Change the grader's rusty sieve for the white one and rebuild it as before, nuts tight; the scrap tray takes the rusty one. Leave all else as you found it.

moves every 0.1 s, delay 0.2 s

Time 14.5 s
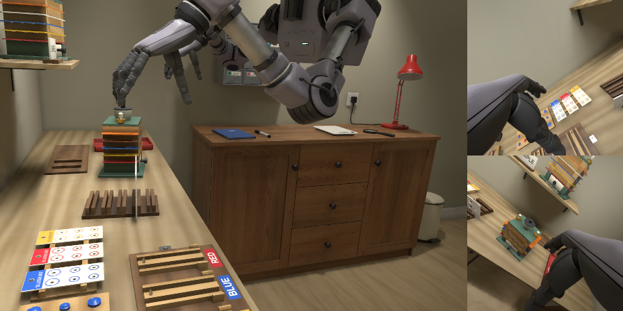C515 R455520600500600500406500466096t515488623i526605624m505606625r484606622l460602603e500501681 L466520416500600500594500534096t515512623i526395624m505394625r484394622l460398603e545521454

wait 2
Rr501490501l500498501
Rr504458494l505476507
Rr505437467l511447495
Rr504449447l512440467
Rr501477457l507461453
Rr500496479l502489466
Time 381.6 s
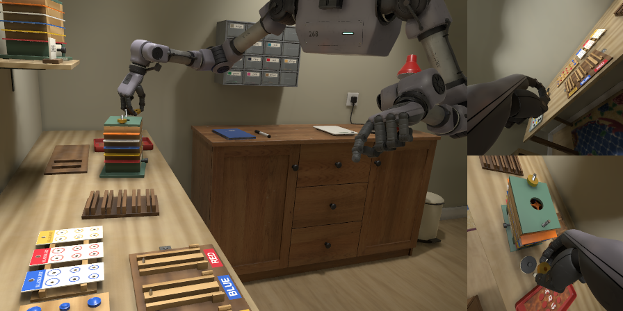C515 R411552596516593534444537426020t515530624i522564625m505566625r488543556l472540551e485503639 L572545412490585449582536544000t532422594i526390621m505460564r489462559l473464554e657532496

R493487490495483496500
R494488489494483496500
R496489489494484497500
R498490488494483498500
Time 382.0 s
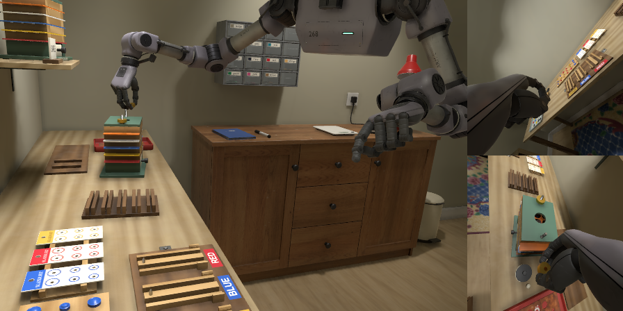C515 R407546592513594531467533412020t515530624i522563625m505566625r488543556l472540551e480502632 L572545412490585449582536544000t532422594i526390621m505460564r489462559l473464554e657532496

R500492488493483498500t501514496i500494498
R501494487492484498500t501511497i500496499m500491497
R501494486492484499500t501513496i500495498m500490496
R502495485492484500500t501512497i500496499m500491497
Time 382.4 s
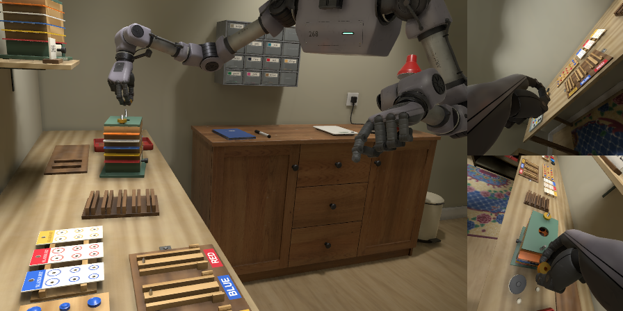C515 R407543585508597522494522403020t515529624i522563625m505566625r488543556l472540551e476501627 L572545412490585449582536544000t532422594i526390621m505460564r489462559l473464554e657532496

R503495485491484500500
R503496486491484500500
R503495485491485501500t501513496m500491496
R504496484491485501500t501512497
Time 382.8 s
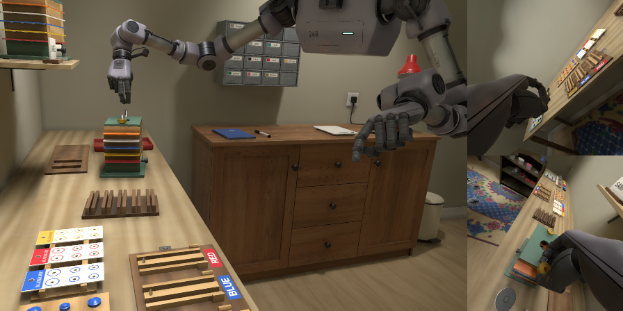C515 R408541578503599510519509402021t515529624i522563625m505566625r488543556l472540551e474501622 L572545412490585449582536544000t532422594i526390621m505460564r489462559l473464554e657532496

R503502487492488501500
R502510491495492501500
R501513496498496500500
R501508499499499500500
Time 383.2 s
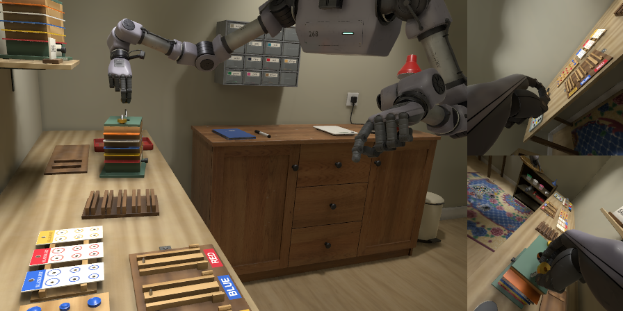C515 R408542573500600501533501406021t515529624i522563625m505565625r488543556l472540551e473501618 L572545412490585449582536544000t532422594i526390621m505460564r489462559l473464554e657532496

hold
R499499501
hold
hold
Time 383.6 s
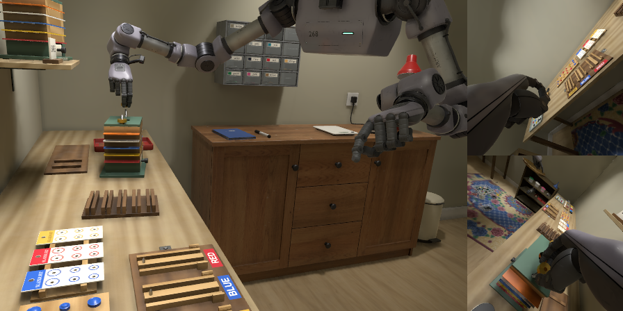C515 R409544573500600500534500406021t515529624i522563625m505565625r488543556l472540551e474502617 L572545412490585449582536544000t532422594i526390621m505460564r489462559l473464554e657532496

R501502501
R501503502500499501500
R500503502
R500503501499500500500
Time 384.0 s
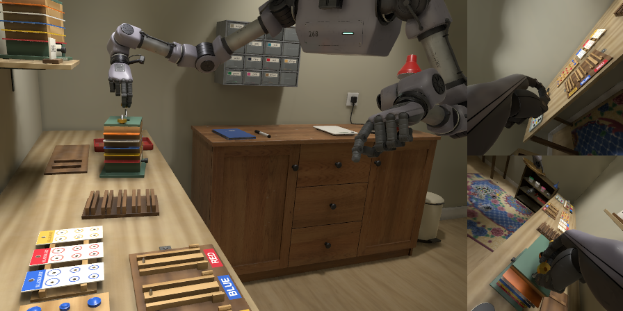C515 R409545573499600500535500406021t515529624i522563625m505565625r488543556l472540551e474502618 L572545412490585449582536544000t532422594i526390621m505460564r489462559l473464554e657532496

R500504500
R500504500
hold
hold
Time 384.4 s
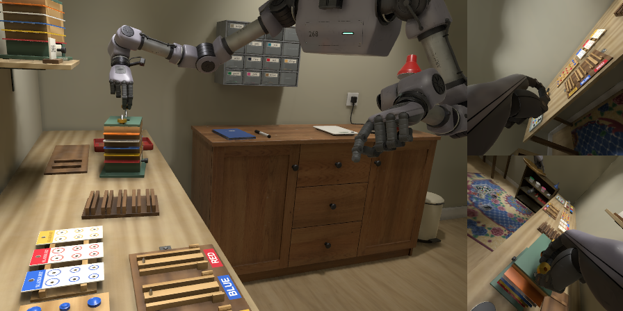C515 R409546573499600499534500406021t515529624i522563625m505565625r488543556l472540551e474503618 L572545412490585449582536544000t532422594i526390621m505460564r489462559l473464554e657532496

hold
R499505500
R499510500
R499512499501500500500
R499510499t499513496m500492497
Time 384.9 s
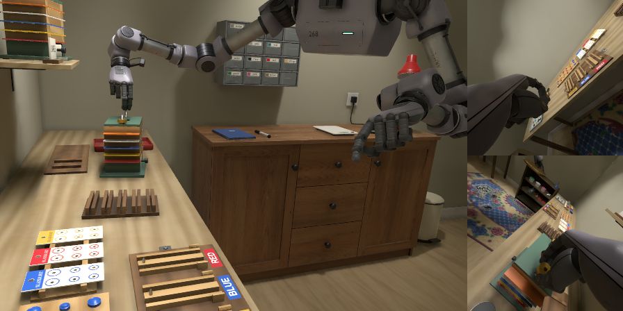C515 R409548573499600499534499406021t515529624i522563625m505565625r488543556l472540551e474503617 L572545412490585449582536544000t532422594i526390621m505460564r489462559l473464554e657532496

R499506499
Rt499515496m500491497
Rt500517495i500495498m500490496
Rt500519494i500494498m500489496
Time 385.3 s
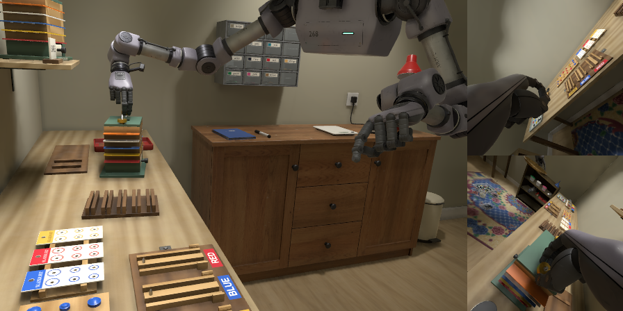C515 R409552573500600500534500406021t515529624i522563625m505565625r488543556l472540551e474504615 L572545412490585449582536544000t532422594i526390621m505460564r489462559l473464554e657532496

R499499499500504500500
R498499499500523500500
R498499499500542501500
R498499499500550501500
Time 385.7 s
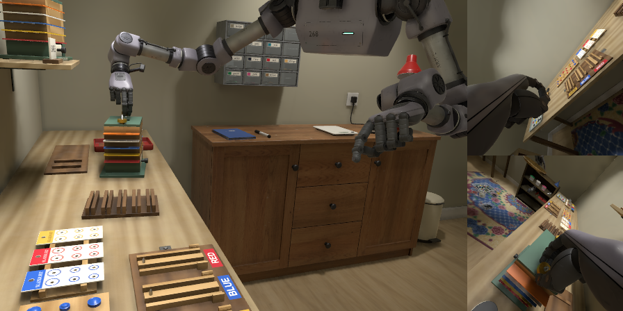C515 R409552573500600501528501404020t515529624i522563624m505565625r488543556l472540551e477505620 L572545412490585449582536544000t532422594i526390621m505460564r489462559l473464554e657532496

R498499499499551501500
R498499498499551501500
R498499498499551501500
R497499498499552501500
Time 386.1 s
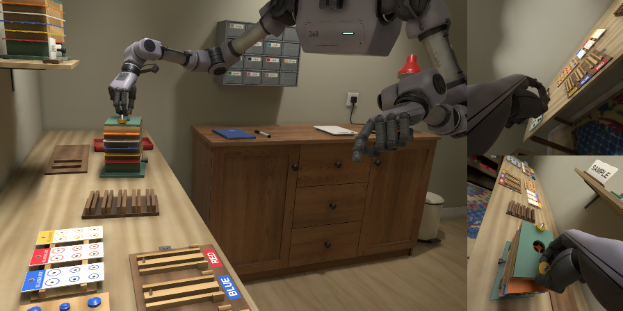C515 R409552572501600501449501414020t515529624i522563624m505565625r488543556l472540551e487506638 L572545412490586449582536544000t532422594i526390621m505460564r489462559l473464554e657532496

R497499499499553501500
R497499499500553501500
R497499500501553501500
R497499500501554501500
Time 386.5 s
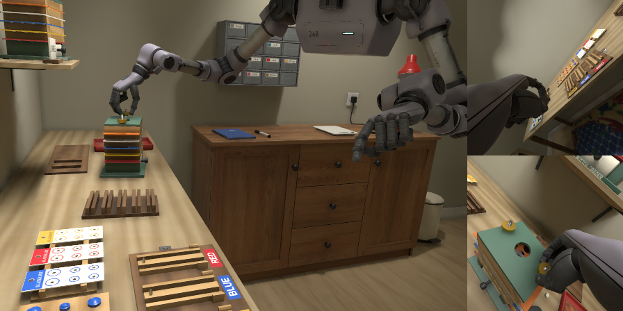C515 R408552572501600499406500466020t515529624i522563624m505565625r488543556l472540551e495520628 L572545412490585449582536544000t532422594i526390621m505460564r489462559l473464554e657532496

R497500501501553501500t500516495i500496499m500491496
R498500501501554500500t500507499i500498500m500496499
R499499501501552500500t501500500i500501500m500501500
R500499501501535500500t501500500
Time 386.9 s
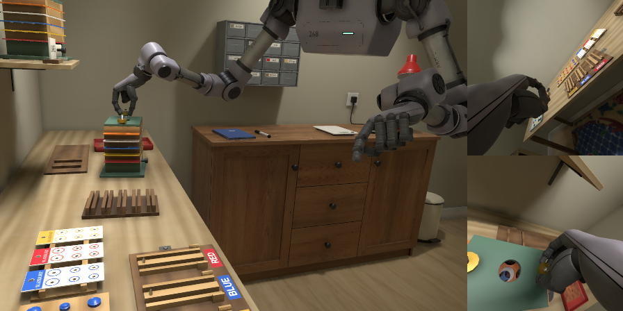C515 R407552572500600499415501553021t514528624i522563624m505565625r488543556l472540551e495528601 L572545411490585449582536544000t532422594i526390621m505460564r489462559l473464554e657532496

R500500500501515500500t501500500i500501500m500501500
Rt500499500i500501500
R501500500t500498500i500503500m500502500
Ri500503500
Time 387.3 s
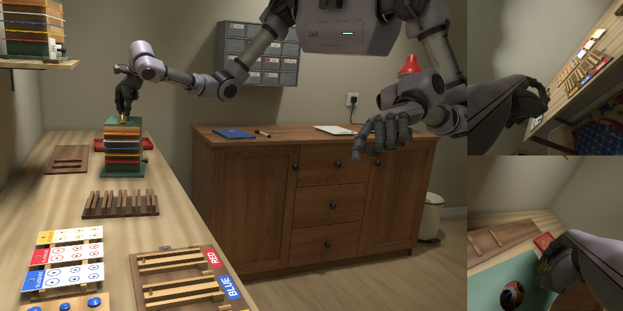C515 R407551572500600500436500576024t515526625i522564625m505567625r488543556l472540551e493526591 L572545412490585449582536544000t532422594i526390621m505460564r489462559l473464554e657532496

R500500500501499500500
R500500500500482500500t500499500r500499502l500499502
R500500500500460500500i500501501r500499505l501498505
R501501502500447500500i500502501r500499505l501498506
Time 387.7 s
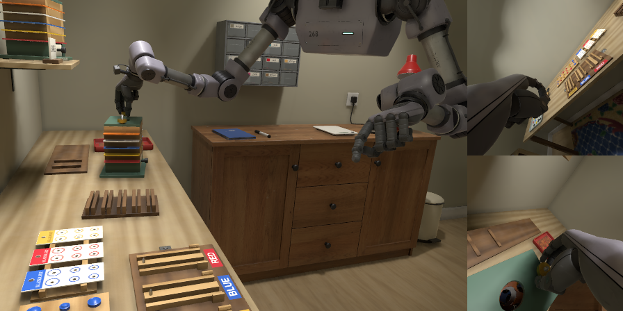C515 R407551572500600500428500569028t514525625i522567625m505569625r488542556l472540551e494527593 L572545411490585449582536544000t532422594i526390621m505460564r489462559l473464554e657532496

R501500500500443500500r500499506l500499505
R501499499499445500500t501500500i500501500r500499505l500500503
R502499500499444500500
R502499501499445500500
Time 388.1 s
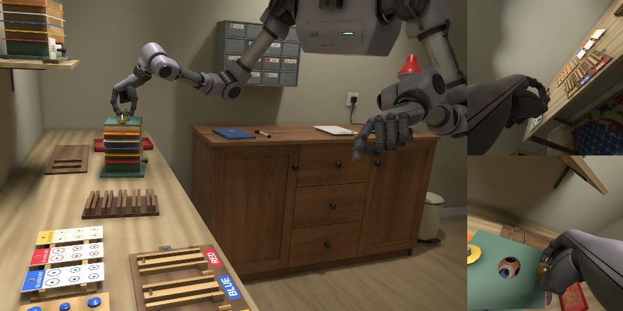C515 R408552572500600501401500486030t515524625i522569626m505569625r489540564l473538558e496524620 L572545412490586449582536544000t532422594i526390621m505460564r489462559l473464554e658532496

R501498500499445500500
R501498500499447499500l500500501
R500499501499448499500r500500501
R499499502499449499500
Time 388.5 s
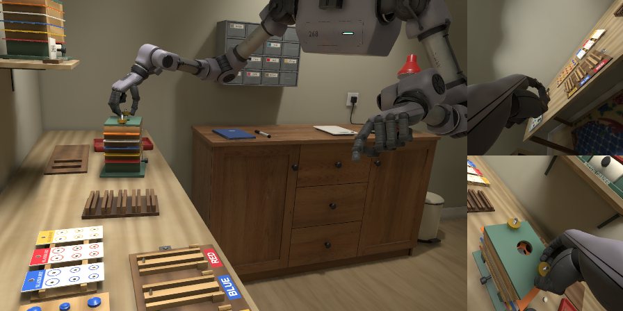C515 R408552572500600502442501419030t515524625i522569625m505569625r489540565l473538559e489509638 L572545412490585449582536544000t532422594i526390621m505460564r489462559l473464554e657532496

R500498502499448499500
R500498501499448499500t500504500i500496500m500497500
R500499500499446500500t500506500i499495500m500495500
R501499498499457499500i500499500m500501500
